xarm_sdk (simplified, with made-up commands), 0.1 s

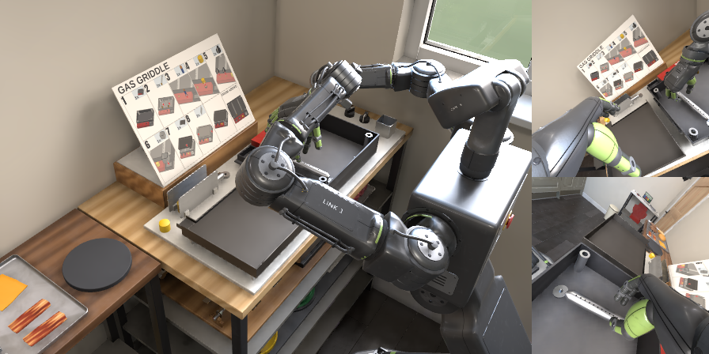R 522 -177 972, -1 -2 -100, 9 100 -3, 28, tips 15 25 124, 24 68 126, 6 68 125, -10 40 63, -22 40 58. L 427 17 1186, 0 0 -100, -100 0 0, 96, tips 15 12 123, 21 -106 124, 4 -106 125, -13 -107 122, -28 -104 102. Base. Camera -95 925 1929, 43 -64 -64, -82 -57 2
right.set_servo_cartesian([521.5, -177.0, 972.1, -178.6, -0.5, 174.9])
right.set_gripper_position(248)
right.move_thumb(14.8, 25.3, 124.3)
right.move_index(24.0, 68.5, 125.9)
right.move_middle(6.2, 68.1, 125.3)
right.move_ring(-9.8, 40.4, 63.1)
right.move_little(-22.1, 40.0, 57.6)
left.set_servo_cartesian([426.7, 17.0, 1186.0, 179.8, 0.1, -89.9])
left.set_gripper_position(850)
left.move_thumb(15.0, 12.0, 123.1)
left.move_index(21.1, -105.6, 124.2)
left.move_middle(4.0, -106.2, 125.3)
left.move_ring(-12.6, -106.9, 121.5)
left.move_little(-28.1, -104.4, 102.2)
base.move(0.0, 0.0, 0.0)

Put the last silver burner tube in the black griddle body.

right.set_servo_cartesian([544.7, -164.6, 996.9, -180.3, 0.2, 165.4])
right.move_thumb(14.9, 25.3, 124.3)
right.move_index(24.0, 67.5, 124.9)
right.move_middle(6.2, 67.9, 124.6)
right.move_ring(-9.8, 40.6, 64.2)
right.move_little(-21.9, 40.2, 57.8)
left.set_servo_cartesian([426.4, 17.1, 1186.0, 179.9, 0.0, -89.9])
